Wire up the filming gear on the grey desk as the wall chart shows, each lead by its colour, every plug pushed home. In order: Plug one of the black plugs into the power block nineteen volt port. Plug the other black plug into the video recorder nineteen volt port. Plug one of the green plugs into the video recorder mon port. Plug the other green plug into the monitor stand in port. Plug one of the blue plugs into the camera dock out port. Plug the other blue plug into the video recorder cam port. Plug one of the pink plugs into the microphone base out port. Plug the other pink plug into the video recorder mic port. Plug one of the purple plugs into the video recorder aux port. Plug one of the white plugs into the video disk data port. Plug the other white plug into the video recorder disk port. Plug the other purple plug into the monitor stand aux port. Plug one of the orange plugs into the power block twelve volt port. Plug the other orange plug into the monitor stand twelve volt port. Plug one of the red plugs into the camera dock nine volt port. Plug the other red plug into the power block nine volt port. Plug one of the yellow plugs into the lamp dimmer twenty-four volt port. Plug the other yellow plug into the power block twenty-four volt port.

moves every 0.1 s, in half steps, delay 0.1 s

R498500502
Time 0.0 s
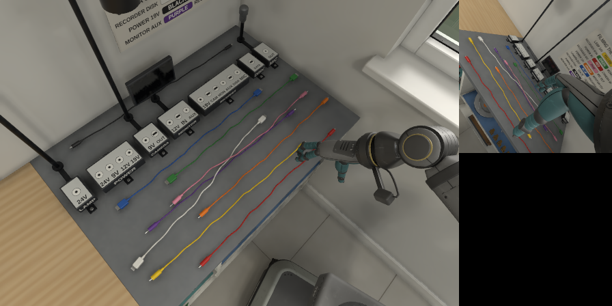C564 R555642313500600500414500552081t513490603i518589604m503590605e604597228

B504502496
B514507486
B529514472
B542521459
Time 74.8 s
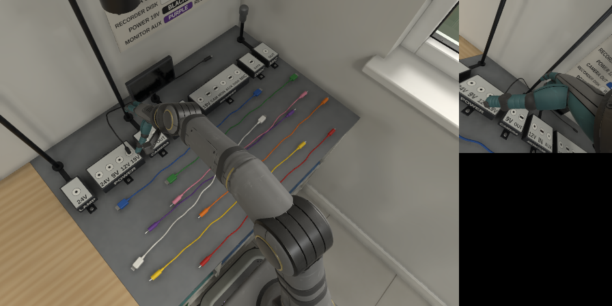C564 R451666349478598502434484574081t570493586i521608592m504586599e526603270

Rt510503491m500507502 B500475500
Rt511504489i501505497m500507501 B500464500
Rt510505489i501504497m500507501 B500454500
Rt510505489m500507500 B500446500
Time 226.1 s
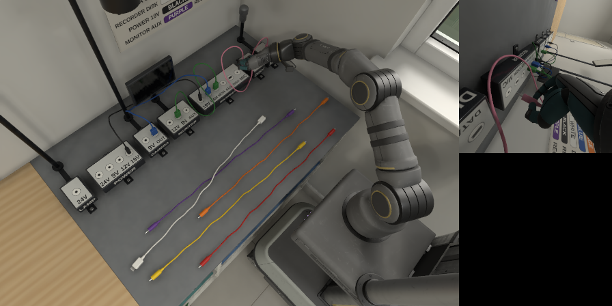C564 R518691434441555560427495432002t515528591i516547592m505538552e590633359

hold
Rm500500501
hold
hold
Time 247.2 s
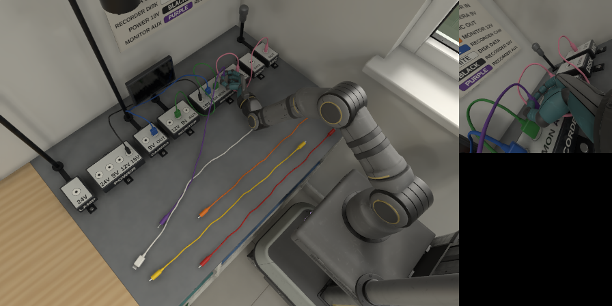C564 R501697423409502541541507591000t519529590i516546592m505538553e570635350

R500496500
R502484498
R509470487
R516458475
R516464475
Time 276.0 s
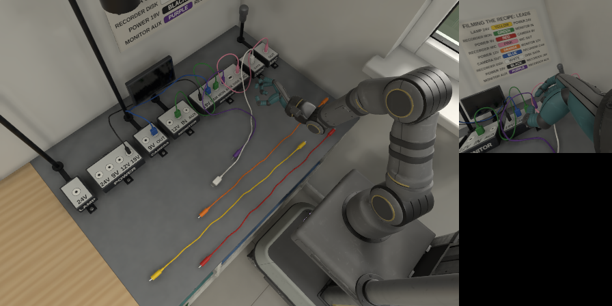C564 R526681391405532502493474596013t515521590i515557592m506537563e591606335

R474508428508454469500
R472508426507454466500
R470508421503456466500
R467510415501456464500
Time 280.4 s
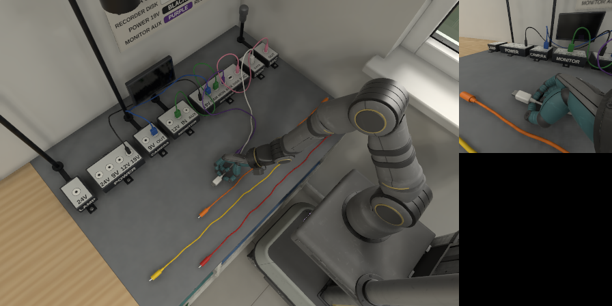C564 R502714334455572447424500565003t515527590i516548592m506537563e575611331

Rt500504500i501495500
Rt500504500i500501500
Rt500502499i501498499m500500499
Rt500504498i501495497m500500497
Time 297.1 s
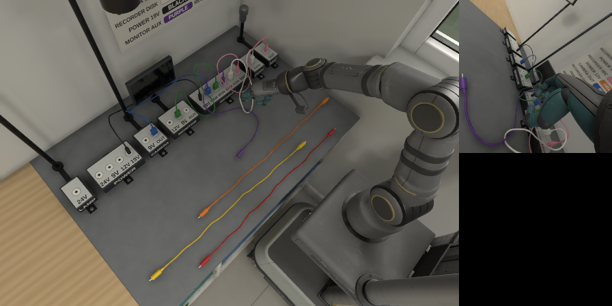C564 R524681382474596511404473506012t514522590i515557592m505537563e596600324

R501514468454532498500
R501516466454532498500
R499518464454530498500
R499522462454530498500
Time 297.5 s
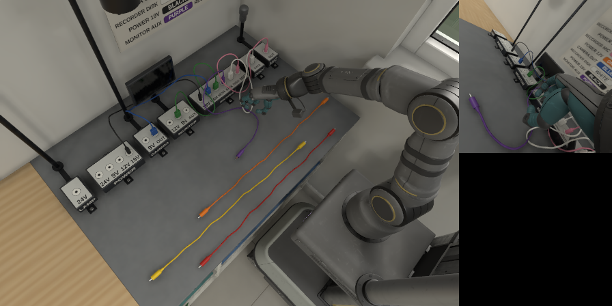C564 R524683377474596492407478528012t514522590i515557592m505537563e596599323

R501528458454532498500
R501536456454532498500
R502546452456532499500
R501556458460528497500
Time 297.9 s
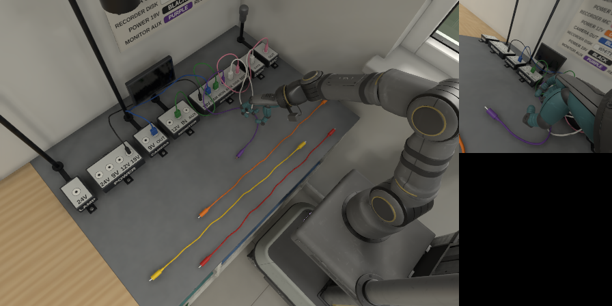C564 R524687370472592473413487547012t514522590i515557592m505537563e595599322

R501564466466524497500
R502562480474516498500
R501556490
R502538498
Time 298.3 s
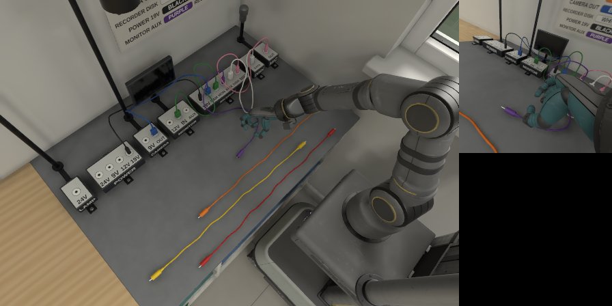C564 R524696364468586460420498560012t514522590i515557592m505537563e593601325

R500520500498502500500
hold
hold
hold
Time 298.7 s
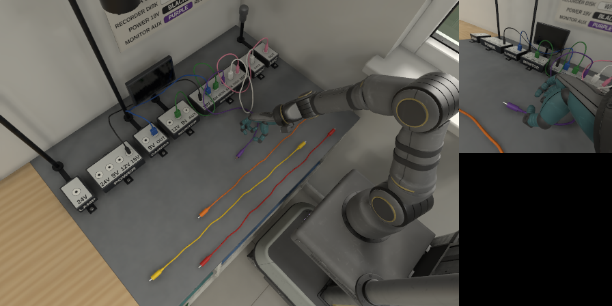C564 R524700363467585458421500562012t514522590i515557592m505537563e592602328

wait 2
R496510496
R491520487
R484532479500498500500
R478540474500496500500
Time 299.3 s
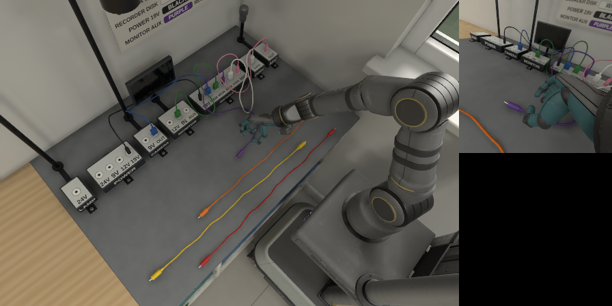C564 R523702362468585458421500562012t514522590i515557592m505537563e591603329

R478546472
R480548474500496500500
R484544479
R487538483
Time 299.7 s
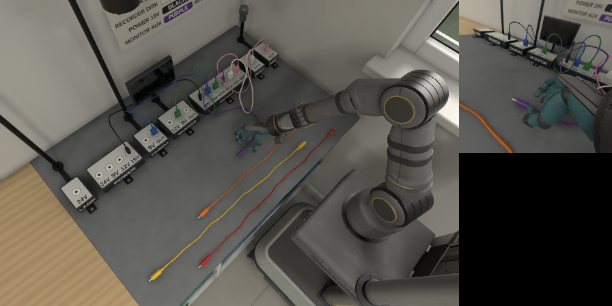C564 R520709358468585457420500560012t514522590i515557592m505537563e588605332

R493530489
R496524496
R498516500
hold
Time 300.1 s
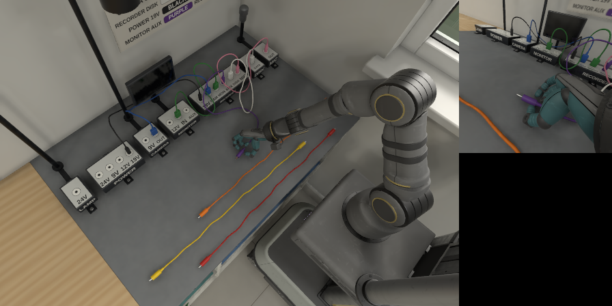C564 R518713356468585457420500560012t514522590i515557592m505537563e585608335

hold
hold
hold
Rt500505500i500495500
hold
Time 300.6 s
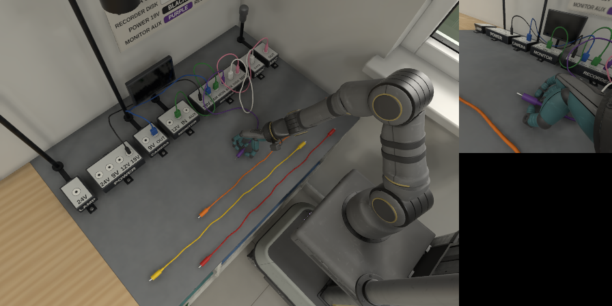C564 R518714356468585457420500560012t514522590i515557592m505537563e585609336

Ri500495500
Ri501495500
Ri501495500
Rt500501500i501495500
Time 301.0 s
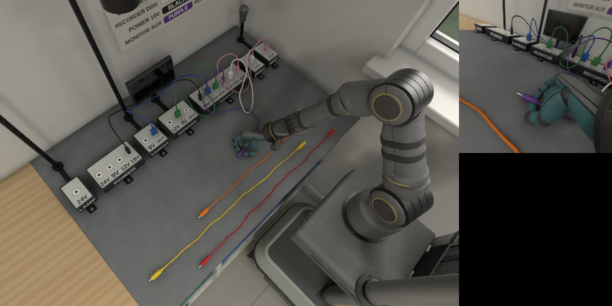C564 R518714356468585457420500560005t514527591i515552592m505537563e585609336

Rt500498500i500499500
Rt500500499i500498498m500500499
Rt500502498i500497497m500500497
hold
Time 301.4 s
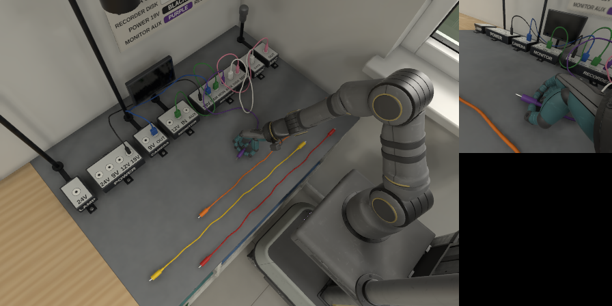C564 R518714356468585457420500560004t514526591i515549592m505537563e585609336

R500496500t501504499i501497499m500500497
R500490500m500500497
R500480500
R502468500i500496499m500500497
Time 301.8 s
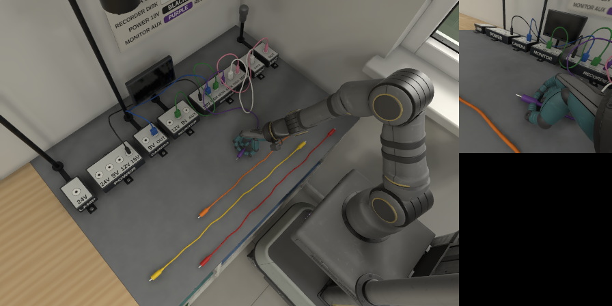C564 R518714356468585457420500560003t515527590i516548591m505537559e585609336

R502446500t500504499
R502420502m500500497
R500406502
R500408502
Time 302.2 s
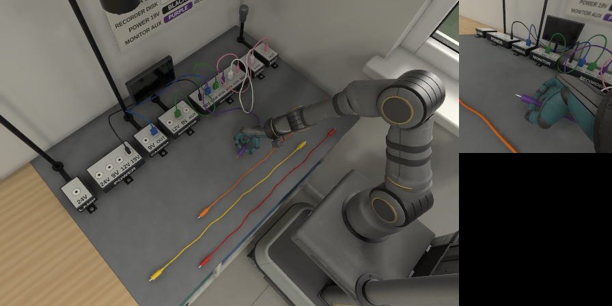C564 R518707356468585457420500560002t514527590i515548592m505537556e588605331

R500424500
R500448500
R500468500
R500484502
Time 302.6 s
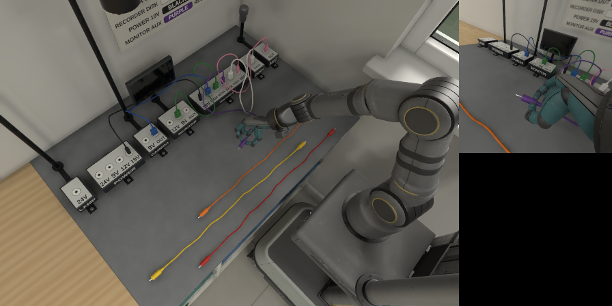C564 R518695356468585458420500560002t514527590i515548592m505537554e592600323

hold
hold
hold
R496484504502498502500t501506497i501494497m500501500
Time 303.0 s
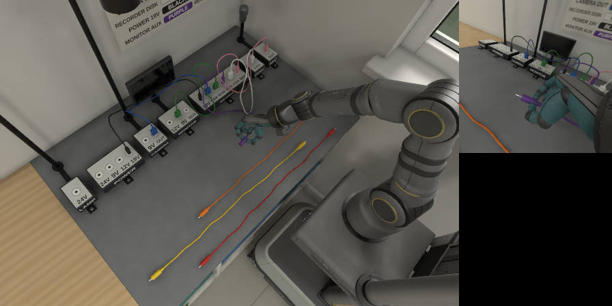C564 R518693356468585457420500560002t514527590i515548592m505537554e593600322

R491470507506494502500t502513493i503488492m500500501
R485452511514488505500t503521487i504481486
R479446516521482508500t504523485i505480484m500500499
R470446520529478510500i505479484
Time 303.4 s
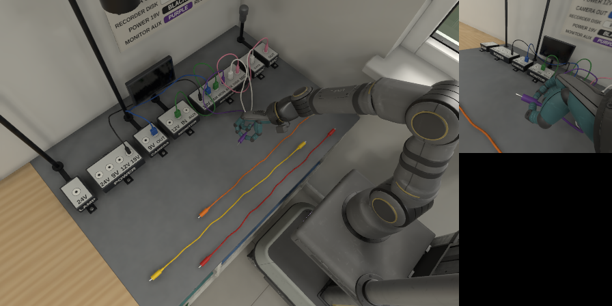C564 R517689357469586459418497557001t515528590i516547591m505537555e594599321

R464450525535474513500
R462460525539472515500t503519488i504482487m500501498
R462468527541470515500t502515491i503485490
R464478525543470515500t501511494i502489493
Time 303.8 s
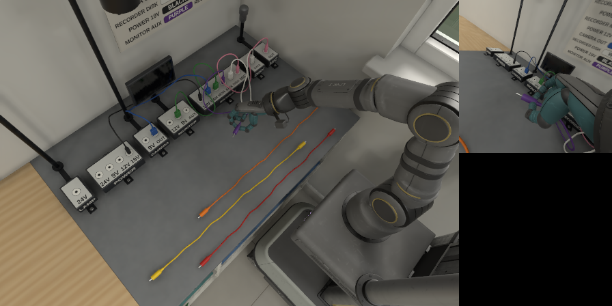C564 R512682361468590471412483544001t515529590i515547592m505538553e594599320

R466484523543470513500t501512494i502488493
R468488522543470513500t502513493i502487492
R470490522543470511500t502516491i502485490
R472492520543470511500
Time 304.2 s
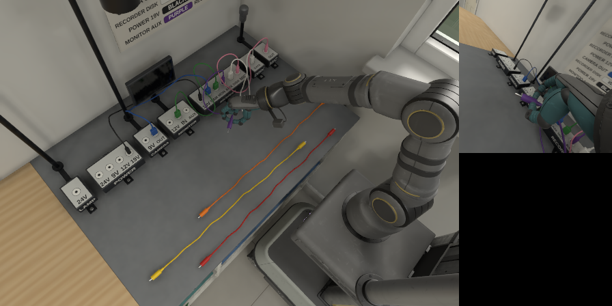C564 R507679365465593486408469524002t514528590i516547592m505538552e593600322

R475494518545470512500
R475496518545470512500i504485490
R475496518545470512500t503517490i504484489
R475498518543472511500
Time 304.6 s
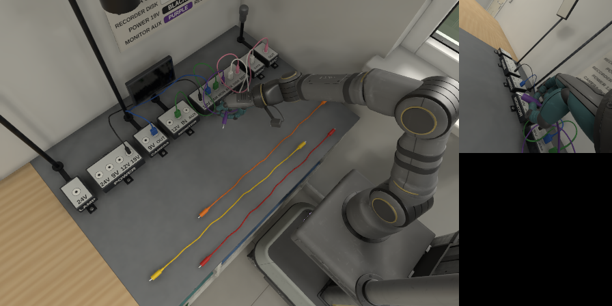C564 R503678368461592502408461501001t514528590i515547592m505538552e591601325

R476498518543472511500
R477500516543472511500
R476500518545470510500
R475500518545470510500
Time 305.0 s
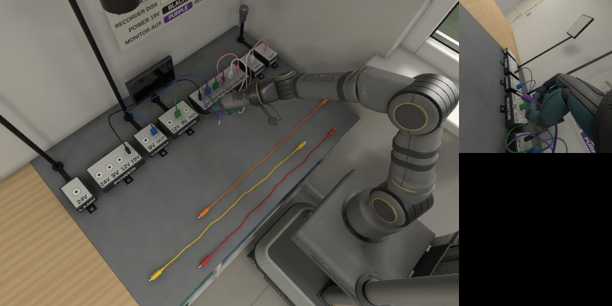C564 R499678371455588517412458478001t515528590i515547592m505538552e589603327

R475500518546470508500
R475500518544470507500
R474502520544472507500
R472502522544470507500
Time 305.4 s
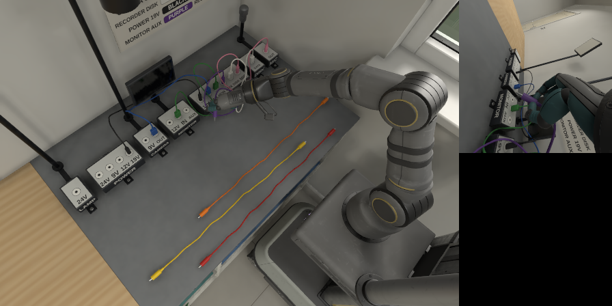C564 R495678375448580529419463455001t515528590i515547592m505538552e587605331

R470502524546470508500
R468504526546470508500e484526531
R466506529546470506500e481528533
R459510533544470505500
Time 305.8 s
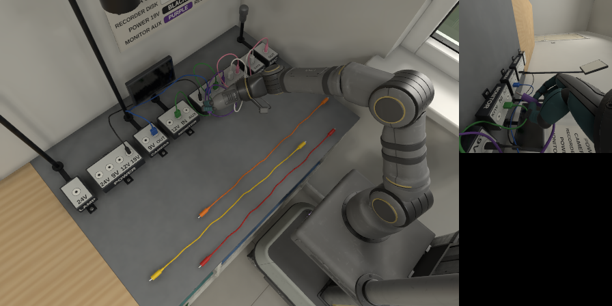C564 R490678378440570538428474435001t515528590i515547592m505538552e584608334

R455514537544470505500t502518489i504483488
R449524542544470505500t502519488i504482487
R444536548540474505500t503521486i505480485
R446550548530480504500t503523485i505479483
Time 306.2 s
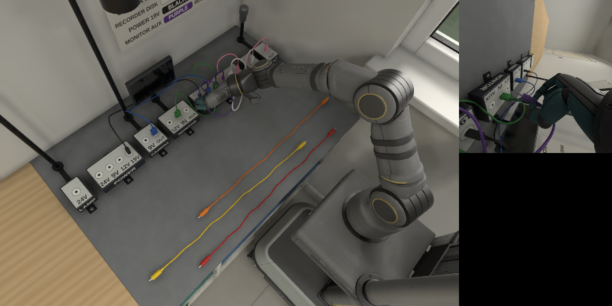C564 R483680384432560542440489420001t515528590i515547592m505538552e580614340

R451560542
R465556533508496501500
R476548524
hold
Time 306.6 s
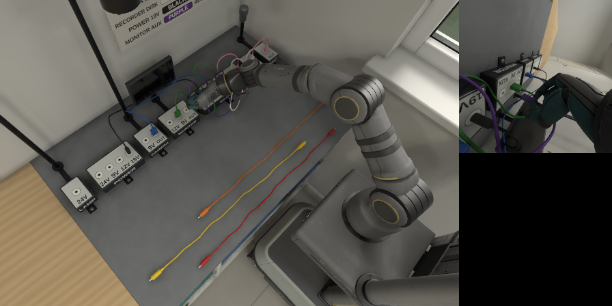C564 R475689391428555543446496416001t515529590i515547592m505538552e574625346

R493516508
hold
hold
hold
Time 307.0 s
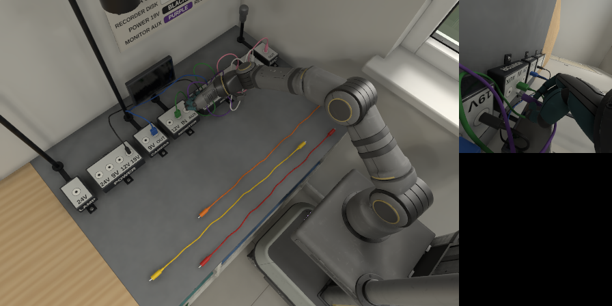C564 R474692392429555544446497416001t515529590i515547592m505538552e572629347

hold
R502498500
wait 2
R494506500504498506500
R486512499509498511500
R480518498513498517500
R478520500515498517500
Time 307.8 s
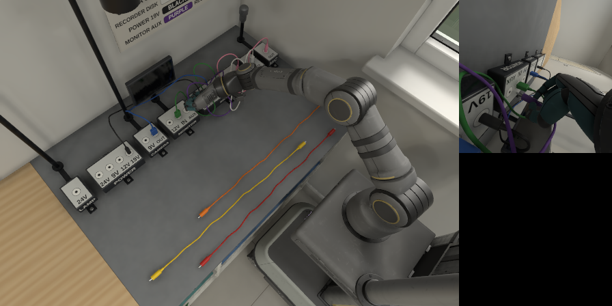C564 R473692392427553544447497416001t515529590i515547592m505538552e572629348

R482520499511498515500
R488518499
R494514500
R500510500
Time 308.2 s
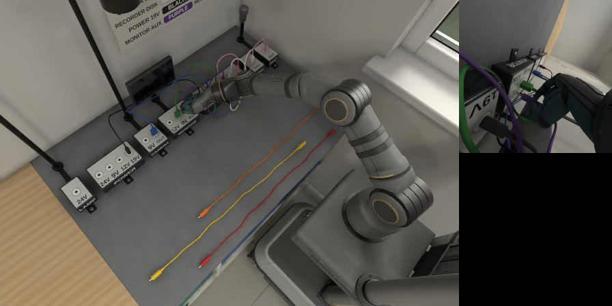C564 R470695392423544546448498415001t515529590i515547592m505538552e571633350

R508506503
R512504503
R510502503
R502504500
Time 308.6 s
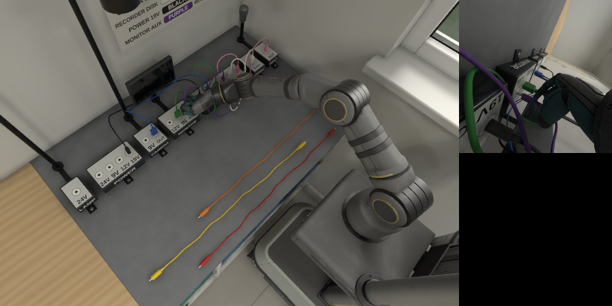C564 R471696392423543547448498415001t515529590i515547592m505538552e571634350

R496508500
R496512502
R496510502
hold
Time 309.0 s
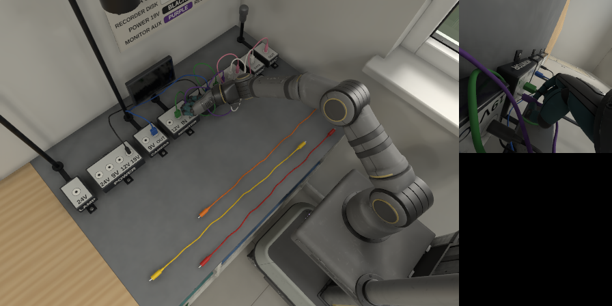C564 R470697392423543547448498415001t514529590i515547592m505538552e571634351

hold
hold
R500512502
R502522504
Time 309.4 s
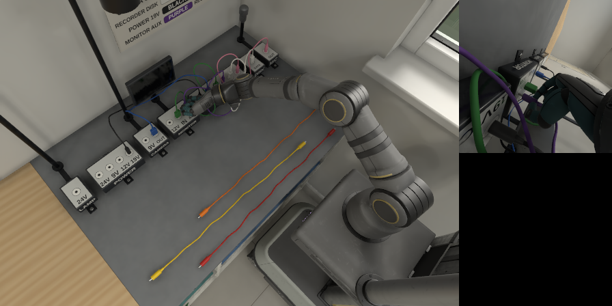C564 R470697392423543547448498415001t514529590i515547592m505538552e571635351

R502528504500502498500
R502528504
hold
hold
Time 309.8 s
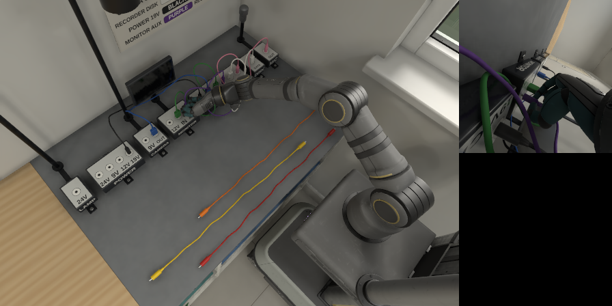C564 R470699392423543547447498415001t513529590i515547592m505538552e571636351

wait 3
R500506502t503512494i503488493
R498500500t501500500i500499500
R498494500t500499500i500501500
R498490500t500498500i500501500
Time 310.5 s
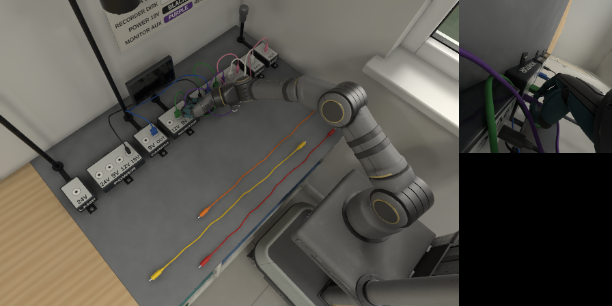C564 R470700392423544547447498415001t513529590i515547592m505538552e571636351

R498482502t500498500i500502500
R498476500t500498500i500503500
R498476500t499498500i499503500
Ri499503500
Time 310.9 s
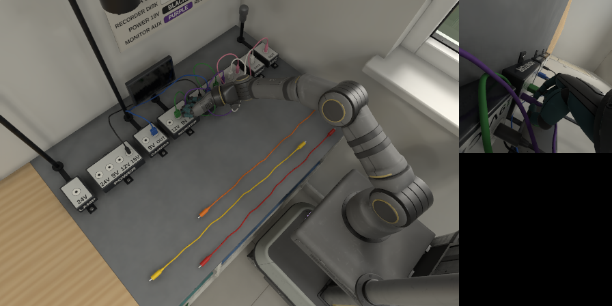C564 R470699392424544547447499415005t513526590i515549592m505538552e571635350

Rt500501500i499503500m500499503
Rt501502500i500501499m500499505
Rt502502500
Rm500500505
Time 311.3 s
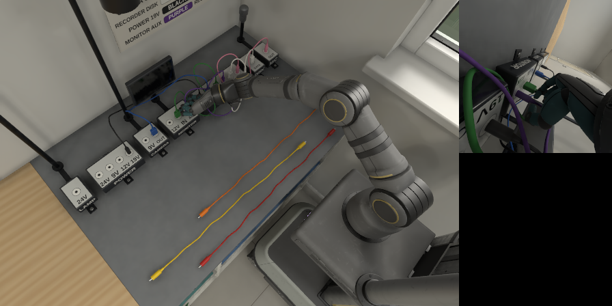C564 R470697392424544547447499415007t513526590i515553592m505537554e571634350

Rm500500505
Rm500500505
Rm500499503
Rm500500502
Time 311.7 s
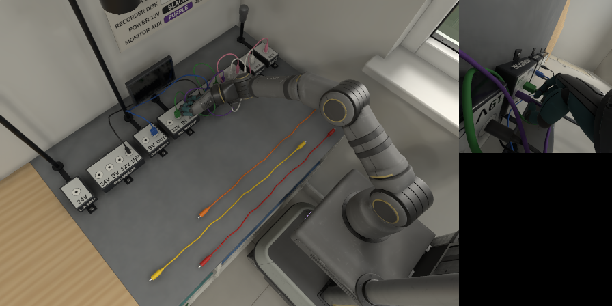C564 R470697392424544547447499415005t514527590i515552592m505537561e571634350

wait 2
R515490493t500495500i500504500
R529478484
R548458474e543438489
R561440463
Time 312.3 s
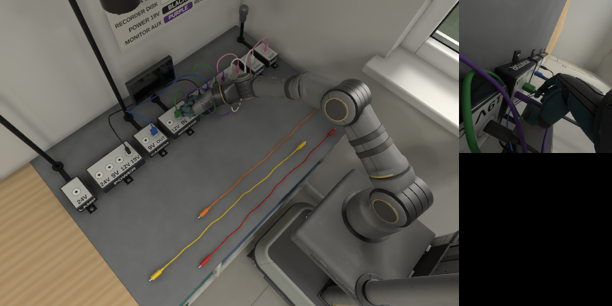C564 R471696391423544547447499415009t514524590i515555592m505537562e572632350

R568418453492506497500
R569406445482514495500
R563408439471522492500
R553424434463528491500
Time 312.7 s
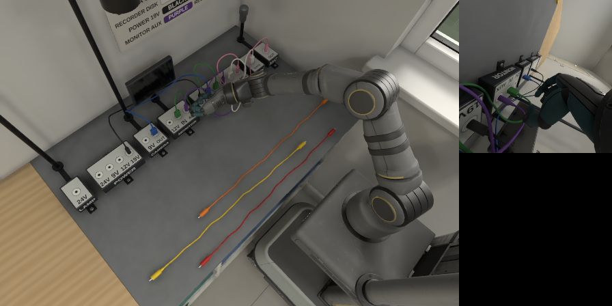C564 R481685385425545548445497417012t515522590i515556592m505537562e580618345

R542446429461532491500
R530466428459534491500
R521482431459534491500
R515494435459534491500
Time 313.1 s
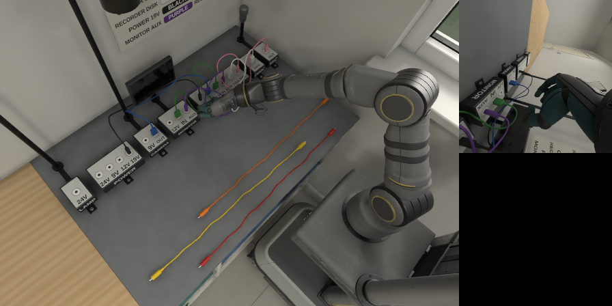C564 R488676374435558549432484428012t515522590i515556592m505537562e587606333

R511500441458532493500
R508504444458532493500
R506506448458534493500
R506506452458534493500
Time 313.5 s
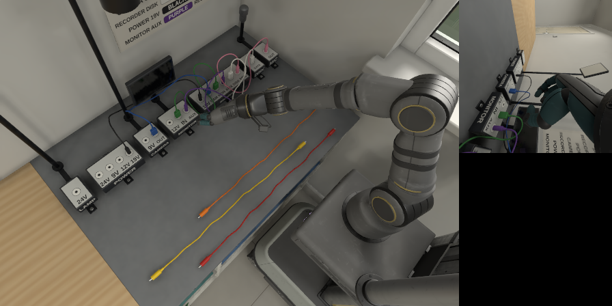C564 R490676365445570546420473446012t515522590i515556592m505537562e590602326

R506508454458534493500
R503508456458534495500
R503508458458534495500
R503508460458534497500
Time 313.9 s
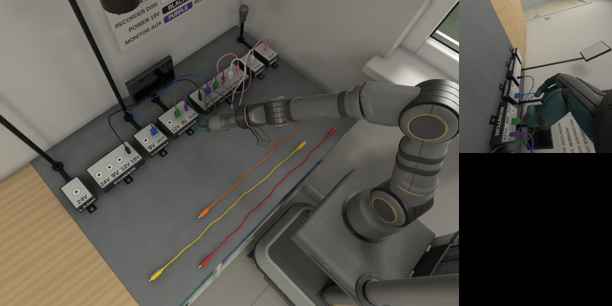C564 R491677357456581538411467467012t515522590i515556592m505537562e591600322

R505508460458532497500
R505508460458532497500
R505510462458534497500
R503510460458534497500
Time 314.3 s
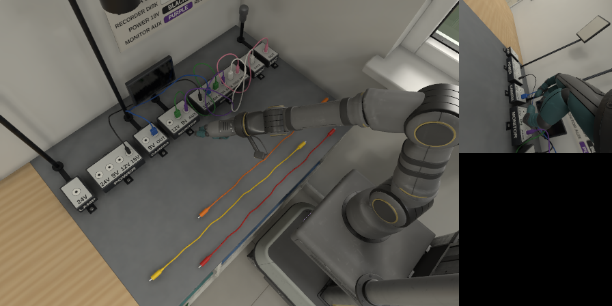C564 R492679351463589527407464491012t515522590i515556592m505537562e591599318

R505510460458534497500
R505510460456532497500
R507510460456532497500
R505510458456532499500
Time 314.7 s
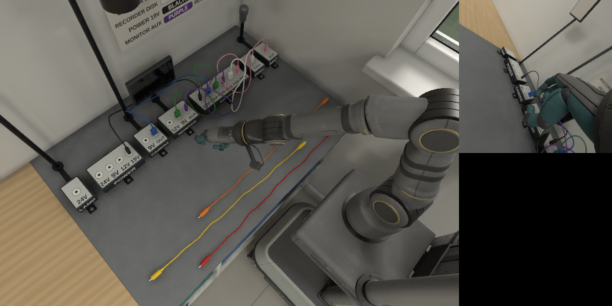C564 R492680344467594513407466516012t515522590i515556592m505537562e591598316

R506510454456532499500
R508512452456532499500
R508514450456530499500
R508516446456530499500
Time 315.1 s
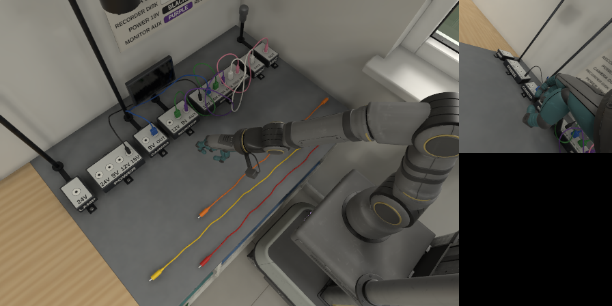C564 R493682337468595496412472538012t515522590i515556592m505537562e592598313

R509520441456530499500
R509524435456530499500
R512534427456530499500
R512546421456528499500
